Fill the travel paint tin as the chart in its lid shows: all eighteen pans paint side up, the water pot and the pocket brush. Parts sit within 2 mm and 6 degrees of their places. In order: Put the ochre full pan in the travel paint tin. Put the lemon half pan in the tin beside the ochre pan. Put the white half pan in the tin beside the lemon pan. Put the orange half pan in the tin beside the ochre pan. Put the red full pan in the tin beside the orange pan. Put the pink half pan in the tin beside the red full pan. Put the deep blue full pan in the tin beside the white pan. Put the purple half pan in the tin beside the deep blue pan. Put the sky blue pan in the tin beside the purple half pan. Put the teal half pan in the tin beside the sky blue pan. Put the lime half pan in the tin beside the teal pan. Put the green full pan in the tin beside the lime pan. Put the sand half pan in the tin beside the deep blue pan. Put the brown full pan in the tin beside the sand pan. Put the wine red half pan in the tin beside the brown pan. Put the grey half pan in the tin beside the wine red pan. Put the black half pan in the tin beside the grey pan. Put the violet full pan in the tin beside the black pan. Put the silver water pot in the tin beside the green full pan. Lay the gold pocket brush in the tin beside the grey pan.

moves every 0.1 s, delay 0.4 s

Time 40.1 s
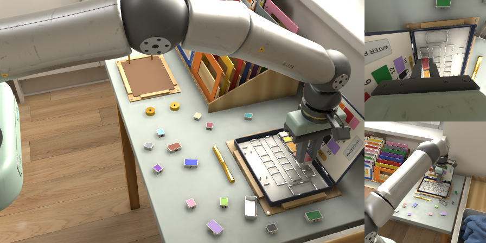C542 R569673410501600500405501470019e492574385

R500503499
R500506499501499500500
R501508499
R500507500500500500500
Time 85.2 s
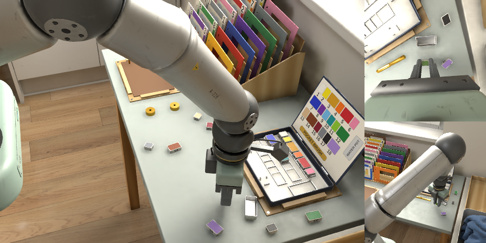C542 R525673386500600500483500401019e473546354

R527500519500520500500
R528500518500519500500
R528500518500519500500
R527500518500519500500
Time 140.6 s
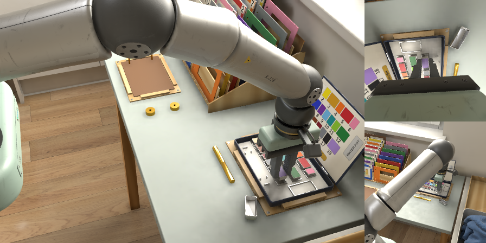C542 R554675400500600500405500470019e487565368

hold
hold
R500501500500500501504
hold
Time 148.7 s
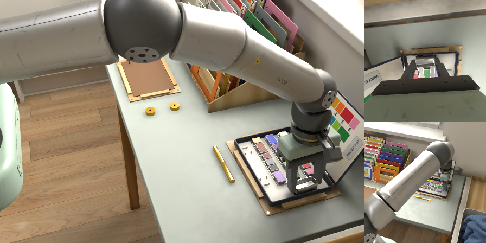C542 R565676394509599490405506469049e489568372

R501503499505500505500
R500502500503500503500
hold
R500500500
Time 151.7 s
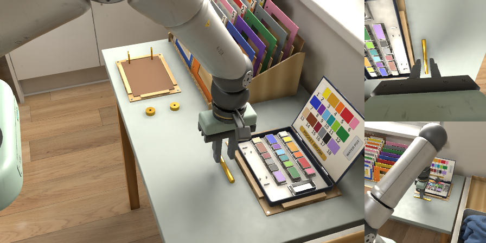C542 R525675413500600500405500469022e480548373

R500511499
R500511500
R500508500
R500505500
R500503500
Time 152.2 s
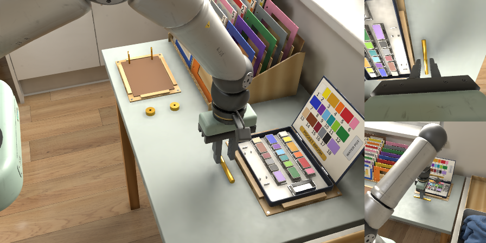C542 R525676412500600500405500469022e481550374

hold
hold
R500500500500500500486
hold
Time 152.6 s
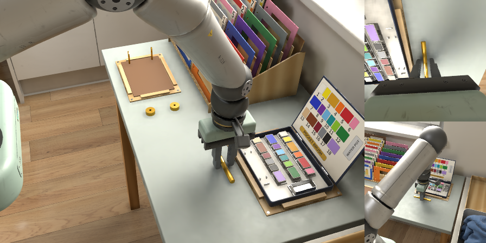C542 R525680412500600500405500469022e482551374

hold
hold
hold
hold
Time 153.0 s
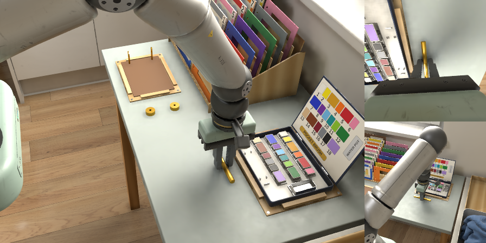C542 R525680412500600500405500469010e482551374

R500493500
R501486500
R505481499
R511480499
R522483497
R530490497
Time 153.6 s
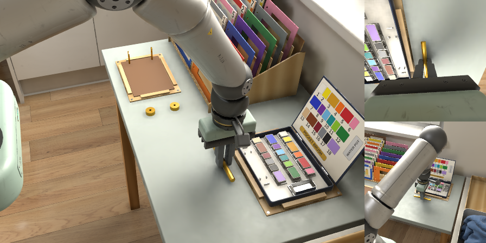C542 R525677412500600500405500469010e480549374

R531498497
R526502497
R518505498
R511508499
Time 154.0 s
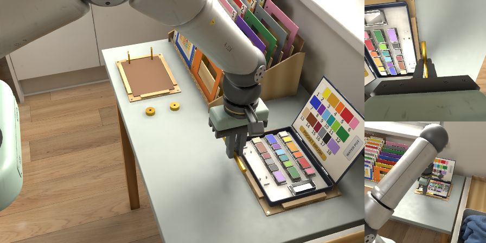C542 R534670411500600500405500469010e480550372

R505509500
R502507500
R501505499
R500504499
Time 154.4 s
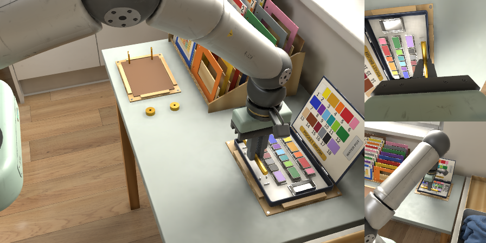C542 R542672410499600500405500469010e484556372

hold
hold
hold
R500503500
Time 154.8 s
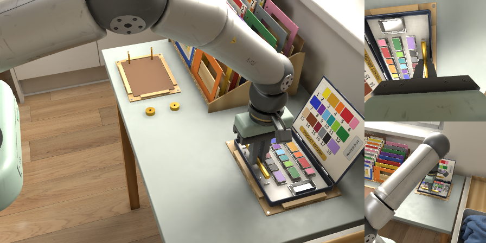C542 R543674410500600500405500469010e485558372

R500506501
R500508501
R500507500500501499500
hold
hold
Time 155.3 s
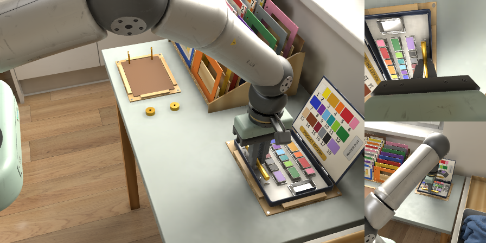C542 R543676410500600500405500469010e485559372

R500500501
hold
R500500500
hold
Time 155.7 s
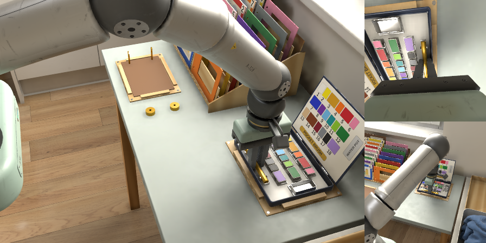C542 R542678410500600500405501470010e485559373

R500500500500500500503
hold
R501500500
hold
R500496500
R500490500
R499481500e495490495
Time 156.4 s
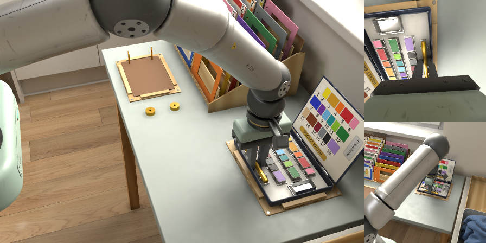C542 R543678410501600500405501470013e486559373

R497472499
R492465497500500500532
R486460496
R479461493500500501540
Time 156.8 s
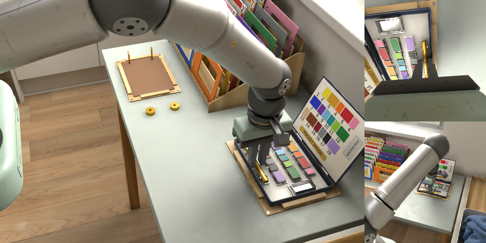C542 R543673411501600500405501470013e484557372

R472464491500500501525
R471472491
R474481492
R482490494
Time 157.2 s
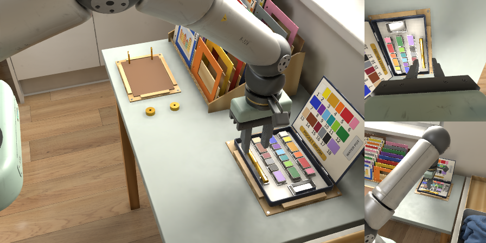C542 R538659409501600500405501470058e476544369

hold
R499499500
hold
hold
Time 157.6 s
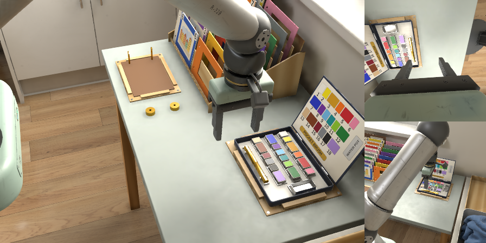C542 R526648405500600500405500470070e466533366

hold
hold
hold
hold
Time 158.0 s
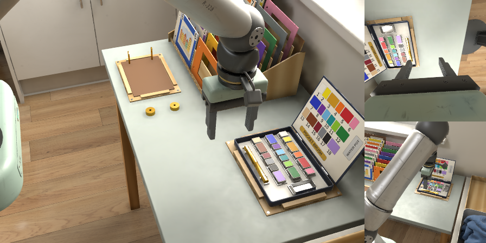C542 R525647405500600500405500470070e466533366

hold
hold
hold
hold
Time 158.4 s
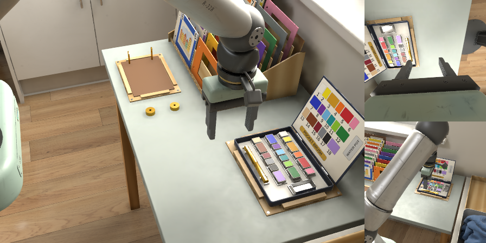C542 R525648405500600500405500470070e466533366

hold
hold
hold
hold
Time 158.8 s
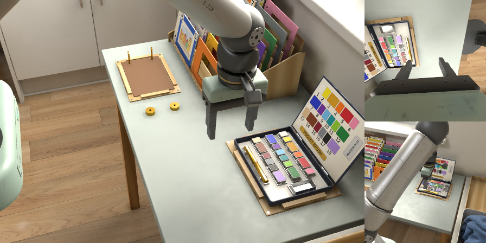C542 R526648405500600500405500470070e466533366

done
